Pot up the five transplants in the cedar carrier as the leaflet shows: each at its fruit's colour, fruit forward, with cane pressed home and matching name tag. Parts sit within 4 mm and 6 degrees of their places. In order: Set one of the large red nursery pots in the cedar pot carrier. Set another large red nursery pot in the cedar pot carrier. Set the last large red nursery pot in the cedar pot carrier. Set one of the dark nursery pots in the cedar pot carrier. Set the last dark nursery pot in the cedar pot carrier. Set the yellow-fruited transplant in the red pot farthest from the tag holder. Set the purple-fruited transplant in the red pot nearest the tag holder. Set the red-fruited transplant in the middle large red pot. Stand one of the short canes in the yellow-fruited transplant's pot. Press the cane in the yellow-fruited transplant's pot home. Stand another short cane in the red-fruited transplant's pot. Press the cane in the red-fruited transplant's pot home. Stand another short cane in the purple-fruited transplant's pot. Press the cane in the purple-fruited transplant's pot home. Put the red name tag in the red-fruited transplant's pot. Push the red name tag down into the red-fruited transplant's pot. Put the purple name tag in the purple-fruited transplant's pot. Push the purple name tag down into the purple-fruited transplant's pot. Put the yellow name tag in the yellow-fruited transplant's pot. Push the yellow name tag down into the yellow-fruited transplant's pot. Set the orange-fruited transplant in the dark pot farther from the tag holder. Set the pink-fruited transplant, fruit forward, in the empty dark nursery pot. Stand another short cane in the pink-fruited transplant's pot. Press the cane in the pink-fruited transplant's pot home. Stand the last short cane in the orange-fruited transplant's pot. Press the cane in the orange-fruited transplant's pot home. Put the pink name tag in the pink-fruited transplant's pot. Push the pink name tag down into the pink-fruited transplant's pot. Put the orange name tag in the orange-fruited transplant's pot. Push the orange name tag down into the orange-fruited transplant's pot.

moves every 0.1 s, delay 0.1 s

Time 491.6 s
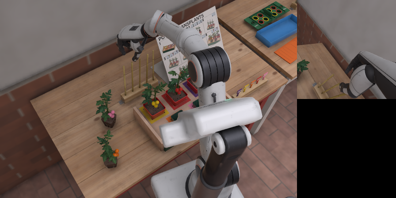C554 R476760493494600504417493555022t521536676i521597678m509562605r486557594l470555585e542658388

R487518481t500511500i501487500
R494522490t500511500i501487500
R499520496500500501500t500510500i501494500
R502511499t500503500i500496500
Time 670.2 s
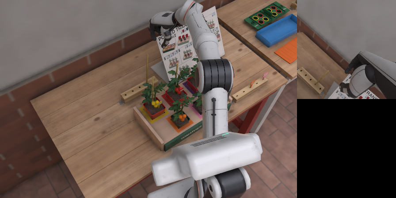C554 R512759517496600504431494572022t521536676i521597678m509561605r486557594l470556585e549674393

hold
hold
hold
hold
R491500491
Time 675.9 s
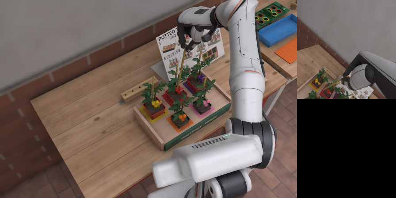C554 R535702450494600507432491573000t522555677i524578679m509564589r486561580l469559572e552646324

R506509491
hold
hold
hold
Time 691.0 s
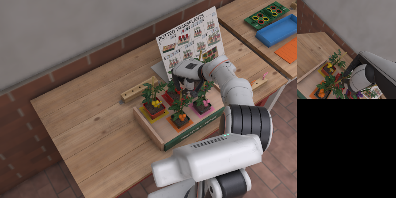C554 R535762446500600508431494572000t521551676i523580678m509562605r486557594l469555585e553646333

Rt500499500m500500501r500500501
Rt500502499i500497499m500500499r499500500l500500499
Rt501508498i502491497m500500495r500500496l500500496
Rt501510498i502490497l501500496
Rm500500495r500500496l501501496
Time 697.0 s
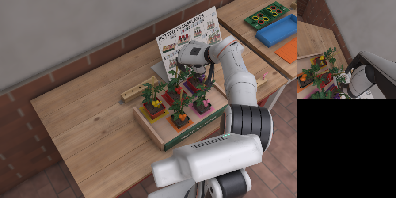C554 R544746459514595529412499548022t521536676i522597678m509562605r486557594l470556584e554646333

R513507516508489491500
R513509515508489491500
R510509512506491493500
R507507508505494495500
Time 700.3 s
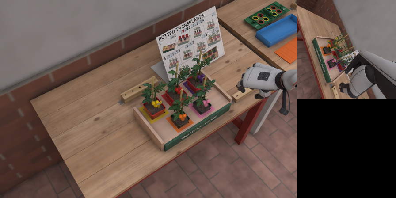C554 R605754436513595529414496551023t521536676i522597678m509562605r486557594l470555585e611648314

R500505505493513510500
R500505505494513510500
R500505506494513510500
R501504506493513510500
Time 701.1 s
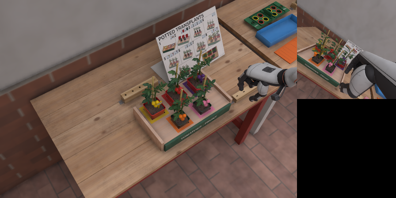C554 R604759441489599505443490581023t521536676i522597678m509562605r486557594l470555585e614652324

R501504507493513509500
R501504507493513509500
R501504507493513510500
R501504507493513510500
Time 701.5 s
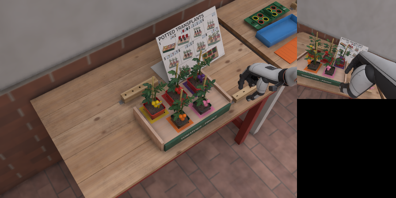C554 R603761444475597496462493592023t521536676i522597678m509562605r486557594l470555585e615654329

R502504507494513510500
R501503508494513509500
R502504508493513509500
R502505508493513510500
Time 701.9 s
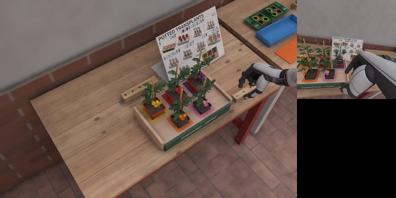C554 R603763447460592493479499598023t521536676i522597678m509562605r486557594l470555585e617656333

R503505508493513510500
R503504508493513510500
R503504508493513510500
R503504508493513509500
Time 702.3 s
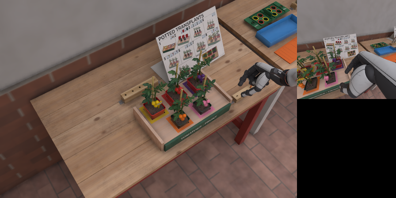C554 R603765451443582491501511599023t521536676i522597678m509562605r486557594l470555585e619659338

R504505509493513509500
R504505509493513509500
R504505509493513510500
R505505508493513510500
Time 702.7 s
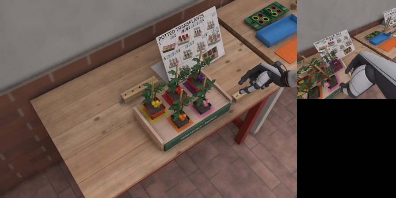C554 R604767456431572495518524595023t521536676i522597678m509562605r486557594l470555585e621662342

R506505508493513510500
R506505509493513510500
R506505509493513509500
R505506509492513509500
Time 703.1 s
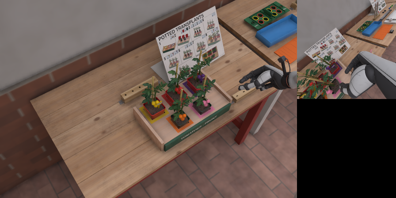C554 R606768460421561501530537588023t521536676i522597678m509562605r486557594l470555585e624665345

R506506509492513510500
R507507509493513510500
R507506508493513510500
R507507507493513510500
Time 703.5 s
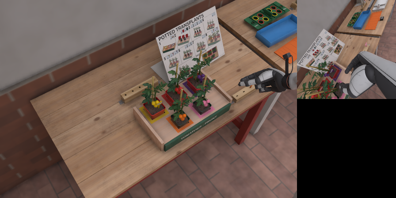C554 R608771465414549510539553576023t521536676i522597678m509562605r486557594l470555585e626668349

R508507508493513509500
R508508508492513509500
R508508508492513510500
R509509507493513510500
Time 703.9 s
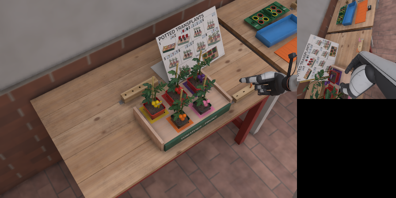C554 R612774471410536524543569558023t521536676i522597678m509562605r486557594l470555585e627672352

R509509507493513510500
R509508507492512510500
R509509507492512510500
R510510507493513510500
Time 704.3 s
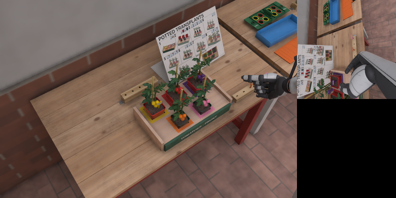C554 R616778475411526538541582540023t521536676i522597678m509562605r486557594l470555585e630676355

R510511506492513510500
R511510505492513510500
R510510505493513509500
R510510505493513509500
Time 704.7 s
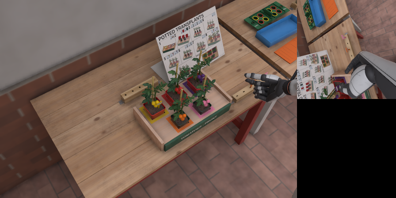C554 R621783480416518552533592522023t521536676i522597678m509562605r486557594l470555585e632680358

R510511505492512510500
R510512504492512510500
R510512503492513510500
R510512503492513510500
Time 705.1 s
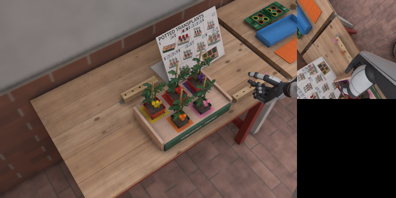C554 R626788483425513565521598505023t521536676i522597678m509562605r486557594l470555585e634684360

R510512503493512510500
R510514502493512510500
R511514502492513510500
R511514501492513510500
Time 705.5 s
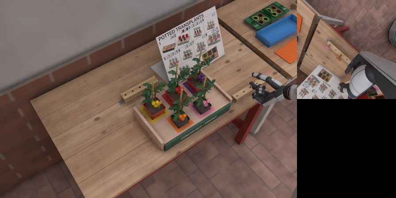C554 R631794486437511577505599491023t521536676i522597678m509562605r486557594l470555585e635688363

R511514501492512510500
R511514501492512511500
R511514501493513511500
R511514500493513510500
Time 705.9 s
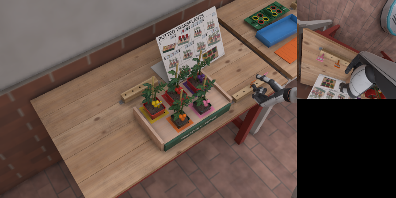C554 R637801488451512586486597478023t521536676i522597678m509562605r486557594l470555585e638692365

R510513501493512509500
R509512501493511509500
R507510501494508507500
R506506500496506505500
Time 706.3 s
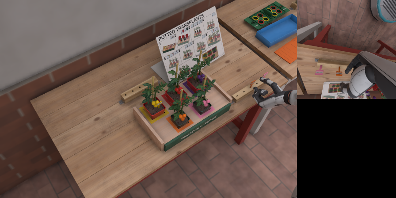C554 R642807489464516592469591473023t521536676i522597678m509562605r486557594l470555585e639697366

hold
R500499499500501501500
hold
hold
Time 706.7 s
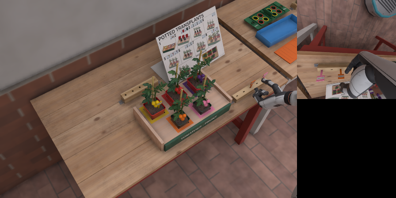C554 R644810489470518594461587471023t521536676i522597678m509562605r486557594l470555585e640698367

hold
hold
hold
R499497499
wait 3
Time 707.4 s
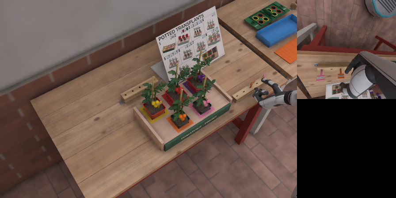C554 R644810489470518594461587471023t521536676i522597678m509562605r486557594l470555585e640698367

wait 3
R507502506
R515505514
R521508519499500500500
R523508522
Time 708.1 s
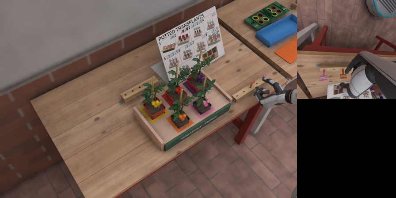C554 R646811492470518594461587471023t521536676i522597678m509562605r486557594l470555585e641703368

R524508524499501499500
R521508523
R512505521
R501503517
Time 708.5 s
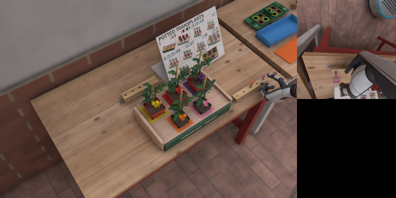C554 R657816503470521593462587469023t521536676i522597678m509562605r486557594l470555585e645720372

R495500515
R493499511
R495498506
hold
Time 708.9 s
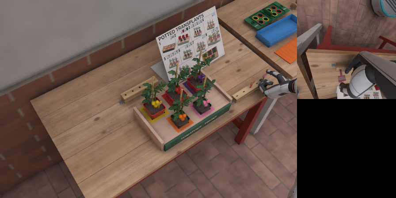C554 R657817510471521593462587469023t521536676i522597678m509562605r486557594l470555585e644731373

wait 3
Ri499502501
Ri499503501
hold
hold
R501499501t500501500i500498500
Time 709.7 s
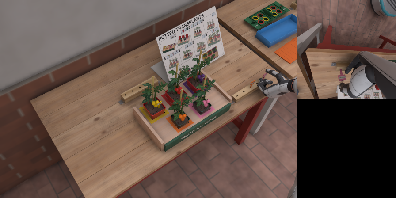C554 R656817511471521593462587469022t521536676i521597678m509562605r486557594l470555585e644731374

R504500502t500505499i501494499m500500498r500500498l500501498
R505501503t500507499i501492498m500499495r500500496l501500496
R505500502t500505499r500500496l501501496
R504499501t500498501i499501501m499500503r500500502l500500502
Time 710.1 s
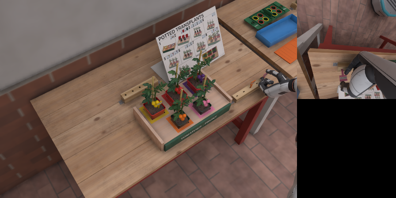C554 R658817512471521593462587469013t522541676i522590677m509561601r486557591l470556582e644735373

R503498501t500496501i500497502
Ri501492501
Rt500500501i501491500
R500498499t500507499i500496498m500500499r500500499l500500499
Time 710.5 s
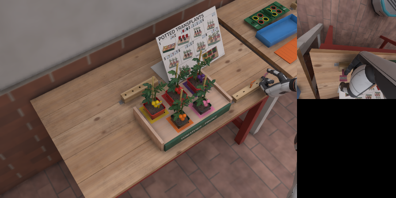C554 R659817513471521593462587469015t521538677i522587679m509562605r486557594l470556584e645740373

Rt501512498i501493497m500500495r500500496l501500496
Rt500508499i500495498r500500496
Ri501494498m500500495r500500496l501501496
Rt501506499i501493498m500500496r500500496l501501496
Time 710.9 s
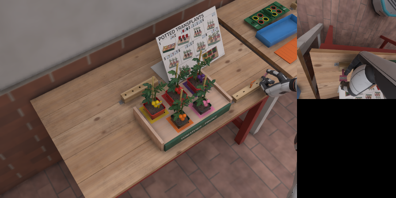C554 R659817513471520593462587469010t521542676i522586678m509562601r486557590l470556581e645739373

R500496499i501494498m500500496r500500496
R501493500m500500496r500501496l500501497
R501491500i501493498m500500496r499501496l500501497
R501491500t500506499i501492498m500500496r499501496l500501497
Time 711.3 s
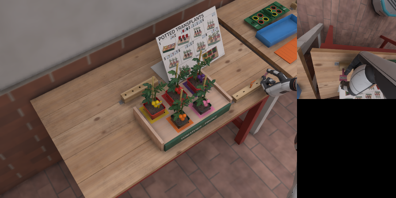C554 R659816513471520594462587469010t522543677i522587678m509562596r486557585l470557576e645739373

R500494499t500505499m500500496r499501497l500501497
Ri501494499m500501497r500502499l500501499
R499498499m500501499r500502499
Rr500502500
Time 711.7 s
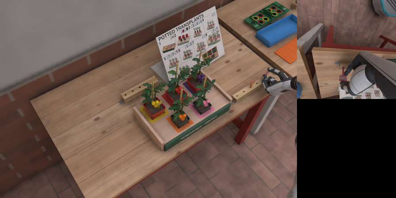C554 R660814513471520594462587469011t522543677i522586678m509563591r486558581l469559573e645738373

Ri501493498
hold
Rt499503499i500496499m500499502r500500501l501499502
Rm500499503r500499503
R500497499m500499504l501499503
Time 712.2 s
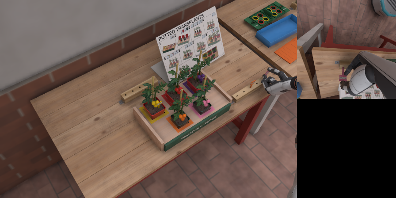C554 R660814513471520594462587469011t522543677i522586678m509563591r486560581l469559574e645738373

R500488499r500499502
R500478498
R498474492
R496477484
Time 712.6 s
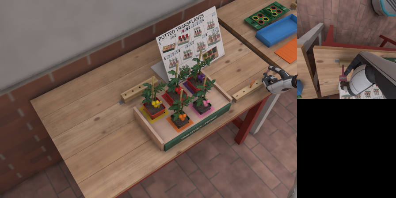C554 R660810513471520594462587470011t521542677i522586678m509562595r486559585l470558577e645733373

R494480479500500501500
R488484474t501504499i501495498m500500501
R483488471t501505499i501494498
R477490468500499501500i501495499m500501500
